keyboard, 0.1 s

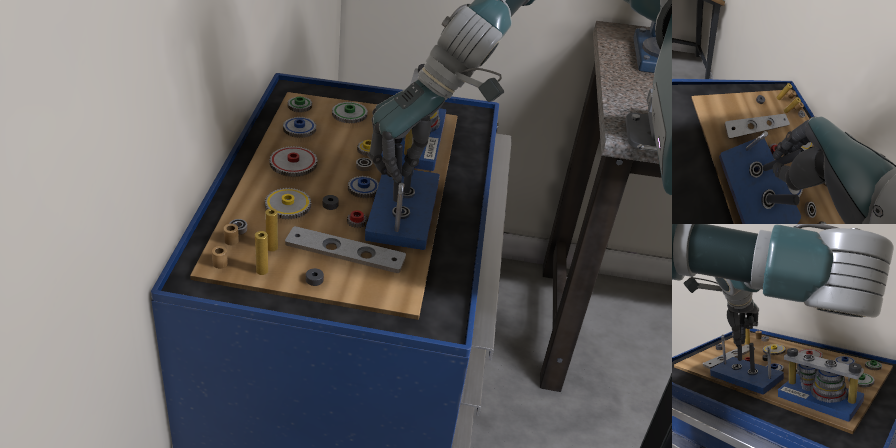R 121 722 1040, 0 100 0, -92 0 -38, 4, tips 16 36 124, 24 53 125, 6 56 126, -10 42 59, -22 40 54. Base. Camera 831, 2 62 78, 100 -3 0

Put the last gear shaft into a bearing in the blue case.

> d2 f5 s2 x4
